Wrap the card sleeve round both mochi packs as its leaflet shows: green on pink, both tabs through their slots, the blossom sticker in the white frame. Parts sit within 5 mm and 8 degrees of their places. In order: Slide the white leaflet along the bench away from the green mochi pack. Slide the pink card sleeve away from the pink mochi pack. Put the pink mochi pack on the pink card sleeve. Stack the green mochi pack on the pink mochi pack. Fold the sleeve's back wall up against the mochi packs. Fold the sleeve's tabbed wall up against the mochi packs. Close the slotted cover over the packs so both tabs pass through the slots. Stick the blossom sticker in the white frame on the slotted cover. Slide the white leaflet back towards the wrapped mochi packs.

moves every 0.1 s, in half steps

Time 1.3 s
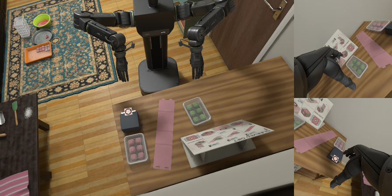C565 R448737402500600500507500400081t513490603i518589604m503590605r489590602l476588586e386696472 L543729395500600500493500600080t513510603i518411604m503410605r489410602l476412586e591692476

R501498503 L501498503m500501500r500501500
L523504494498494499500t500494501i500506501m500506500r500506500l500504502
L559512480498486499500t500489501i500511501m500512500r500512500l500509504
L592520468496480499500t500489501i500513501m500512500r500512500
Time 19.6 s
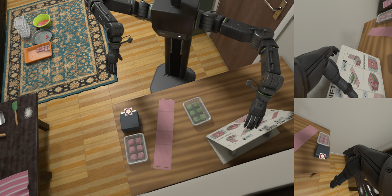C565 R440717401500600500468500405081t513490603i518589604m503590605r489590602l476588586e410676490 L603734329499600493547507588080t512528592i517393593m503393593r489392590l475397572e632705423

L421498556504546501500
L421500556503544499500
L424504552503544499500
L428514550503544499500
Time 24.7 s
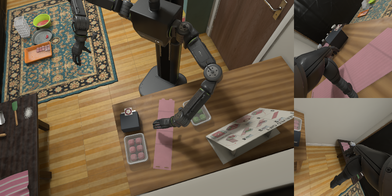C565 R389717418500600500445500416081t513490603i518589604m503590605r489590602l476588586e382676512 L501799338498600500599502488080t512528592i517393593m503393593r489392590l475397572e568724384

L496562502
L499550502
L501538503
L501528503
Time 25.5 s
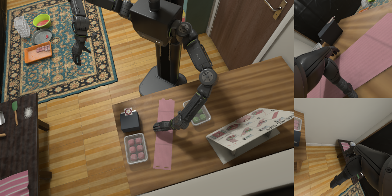C565 R389717418500600500445500416081t513490603i518589604m503590605r489590602l476588586e382676512 L501811338498600500599502489080t512528592i517393593m503393593r489392590l475397572e564731383

Lt500493506i500505504m500508506r500505504l501504505
Lt500491507i500505504m500505504l501507508
Lt500497503i500505504m500505504r500504503l501507507
Li500506504m500504503r500505503
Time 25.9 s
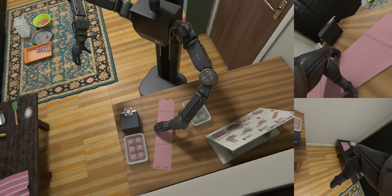C565 R389717418500600500445500416081t513490603i518589604m503590605r489590602l476588586e382676512 L501811338498600500599502489080t512522598i517399597m503399598r489398595l476404580e564731383

Lt500501499r500505503
Lt500499500
Lt500497501
Li500502501m500502501
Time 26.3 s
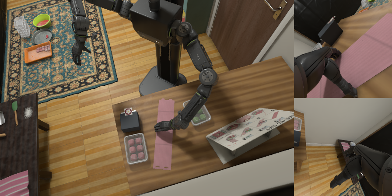C565 R389717418500600500445500416081t513490603i518589604m503590605r489590602l476588586e382676512 L501811338498600500599502489080t512520598i517403600m503402600r489402597l476405580e564731383

Lt500494502i500504501m500503501
Li500505502m500504501r500504503l500503503
Lt500495502m500504501r500507505l500507505
hold
Li500503502
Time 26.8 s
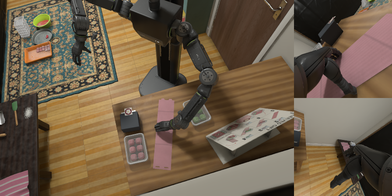C565 R389717419500600500445500416081t513490603i518589604m503590605r489590602l476588586e382676512 L501811338498600500599502489080t512518599i517406601m504404601r489407601l476410584e564731383

L499502504t500496502i500501500m500501500r500495496l500494496
L493502524500494500500t500497501i500499500m500499500r500495496e507490500
L484504545500490500500t500498501i500499499e517482504
L479504563500486500500t501500500i500499499
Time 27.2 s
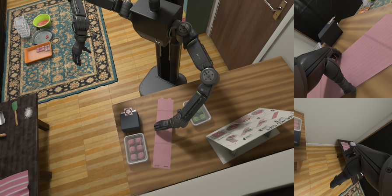C565 R389717418500600500445500416081t513490603i518589604m503590605r489590602l476588586e382676512 L500811341498600500600502491080t511516600i517405601m503403601r489403598l476405581e566729383

L477502569500484500500
L476502571500484500500t502501500i501499500
L477502569502484501500
L477502569502484501500t502501500i501503502m500503502r500509505l500508506
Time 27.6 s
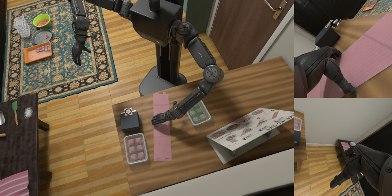C565 R389717419500600500445500416081t513490603i518589604m503590605r489590602l476588586e382676512 L495811353499600499600501501080t511518599i518404600m503403601r489402597l476405580e570725385

L480502566502484501500i500501500m501500500r500504502l500505504e501478498
L486502549t502500500i500503502m500503502r500506503e497488498
L493502529t501500500i500498499m501499499r500496498l500498499
Lt500501499i500496498m500497498r500494497l500495496
